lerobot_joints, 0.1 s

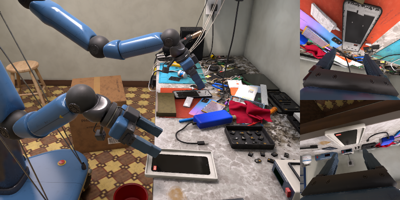R joints 22 11 114 17 -70 -16, 629 -369 79, 85 -5 -53, 5 100 0, 76. L joints -15 51 56 -11 -75 23, 804 64 68, 56 4 -83, -13 99 -4, 85. Torso joints 490. Camera 631 -881 474, -3 88 -47, 100 3 0
{"right_j1.pos": 21.7, "right_j2.pos": 11.1, "right_j3.pos": 114.1, "right_j4.pos": 16.7, "right_j5.pos": -69.6, "right_j6.pos": -16.2, "right_grip.pos": 81, "left_j1.pos": -15.0, "left_j2.pos": 51.0, "left_j3.pos": 56.1, "left_j4.pos": -10.9, "left_j5.pos": -74.7, "left_j6.pos": 23.2, "left_grip.pos": 90, "t1.pos": 490.1}

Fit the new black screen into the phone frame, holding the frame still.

{"right_j1.pos": 21.7, "right_j2.pos": 11.8, "right_j3.pos": 115.2, "right_j4.pos": 16.6, "right_j5.pos": -71.3, "right_j6.pos": -15.7, "right_grip.pos": 81, "left_j1.pos": -15.0, "left_j2.pos": 51.3, "left_j3.pos": 57.4, "left_j4.pos": -10.9, "left_j5.pos": -76.3, "left_j6.pos": 22.9, "left_grip.pos": 90, "t1.pos": 467.7}
